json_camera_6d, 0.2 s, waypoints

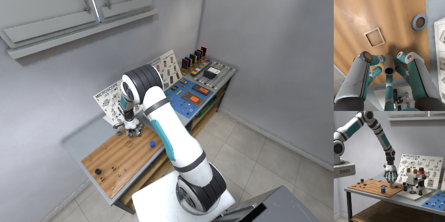R -231 142 981, 1 65 76, 43 -68 59, 40, tips 0 -28 146, 26 -9 146, 17 22 147, -17 23 147, -27 -9 147. Base. Camera 904, 0 -66 -75
{"arm": {"position": [-0.231, 0.142, 0.981], "rotation": [-0.902, -0.323, 0.287, 0.432, -0.684, 0.587], "gripper": 0.040, "thumb": [0.000, -0.028, 0.146], "index": [0.026, -0.009, 0.146], "middle": [0.017, 0.022, 0.147], "ring": [-0.017, 0.023, 0.147], "little": [-0.027, -0.009, 0.147]}, "base": [0.000, 0.000, 0.000]}

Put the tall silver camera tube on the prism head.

{"arm": {"position": [-0.231, 0.143, 0.982], "rotation": [-0.902, -0.324, 0.285, 0.431, -0.685, 0.587], "gripper": 0.040, "thumb": [0.000, -0.028, 0.147], "index": [0.026, -0.009, 0.146], "middle": [0.017, 0.023, 0.146], "ring": [-0.017, 0.023, 0.146], "little": [-0.026, -0.008, 0.147]}, "base": [0.000, 0.000, 0.000]}
